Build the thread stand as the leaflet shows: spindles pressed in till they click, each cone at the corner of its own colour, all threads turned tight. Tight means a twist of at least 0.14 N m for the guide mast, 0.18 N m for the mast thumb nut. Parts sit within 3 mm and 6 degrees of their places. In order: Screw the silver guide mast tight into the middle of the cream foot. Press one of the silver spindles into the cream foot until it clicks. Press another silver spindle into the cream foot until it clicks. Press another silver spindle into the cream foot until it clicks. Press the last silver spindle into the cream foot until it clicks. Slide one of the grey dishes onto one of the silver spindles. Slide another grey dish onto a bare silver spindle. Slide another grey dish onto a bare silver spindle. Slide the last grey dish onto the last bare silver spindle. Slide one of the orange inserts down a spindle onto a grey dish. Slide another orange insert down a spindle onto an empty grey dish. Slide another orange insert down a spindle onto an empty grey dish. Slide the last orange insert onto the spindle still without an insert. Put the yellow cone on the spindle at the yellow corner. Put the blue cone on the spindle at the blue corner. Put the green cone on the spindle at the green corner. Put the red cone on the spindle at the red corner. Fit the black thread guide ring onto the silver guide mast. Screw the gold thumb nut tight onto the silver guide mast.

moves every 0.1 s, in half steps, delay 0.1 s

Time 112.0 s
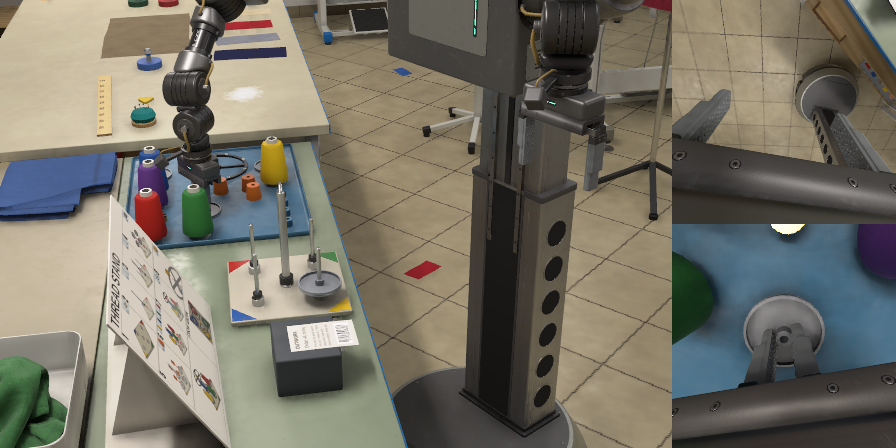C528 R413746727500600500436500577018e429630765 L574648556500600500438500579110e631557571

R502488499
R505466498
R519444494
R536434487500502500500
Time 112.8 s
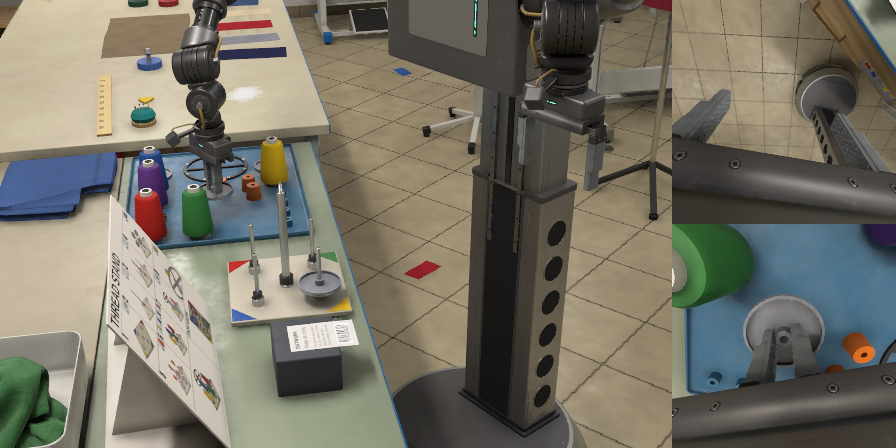C528 R422731724499600500437500577017e428621770 L574648556500600500438500579110e631557571

R552458434
R541462423
R529466413
R519470400
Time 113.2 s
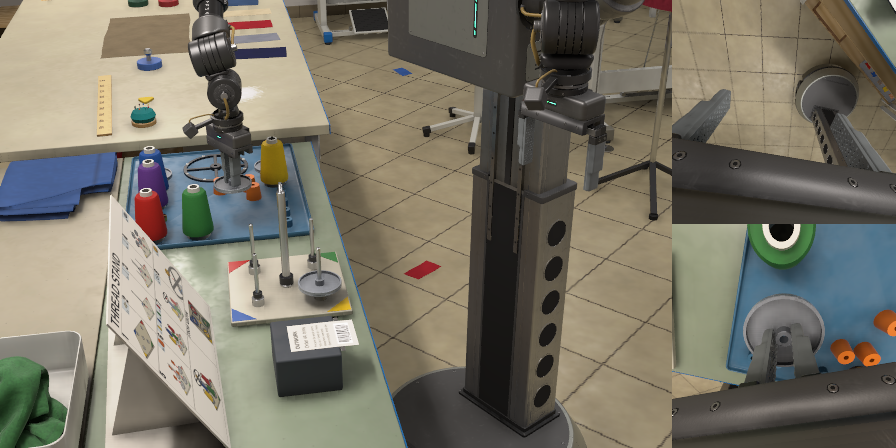C528 R434721711499600500437500577017e426618759 L574648556500600500438500579110e631557571

R510472393500502500500
R506476390e502484396
R505480391e509486396
R506482388e516490392
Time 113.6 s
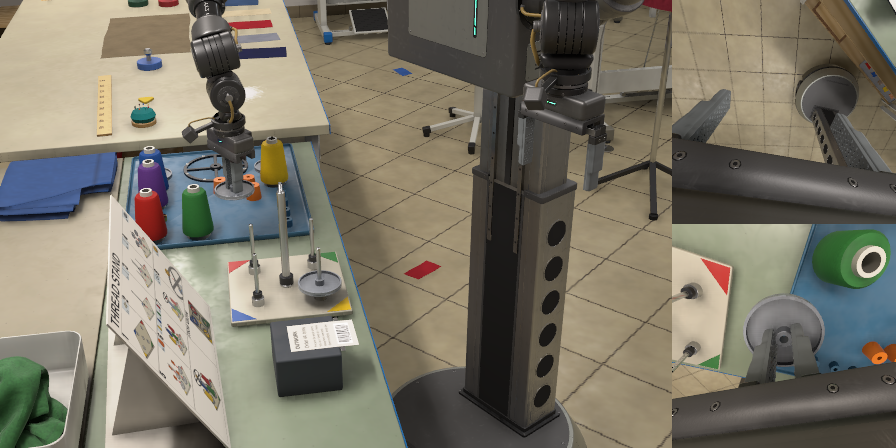C528 R438715688500600500437500578017e425615739 L574648556500600500438500579110e631557571

R510484389
R514488389
R520492391
R527492392
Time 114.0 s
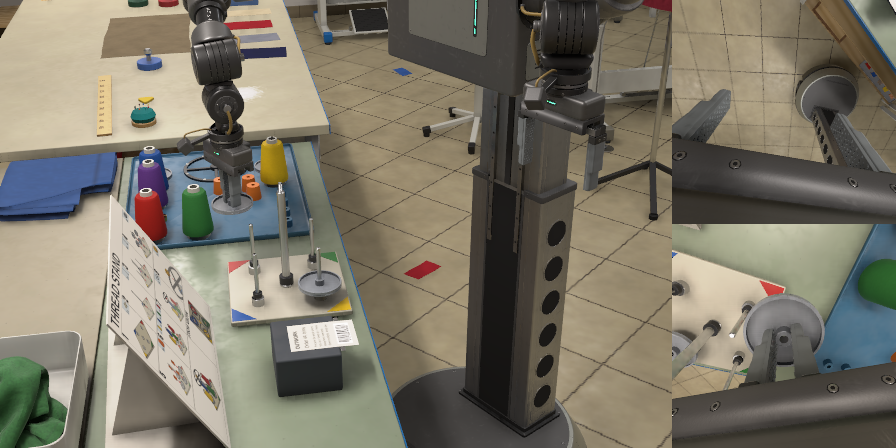C528 R440711665500600500437500578017e429614717 L574648556500600500438500579110e631557571

R532496394
R537498394498502501500
R538500398
R540504406
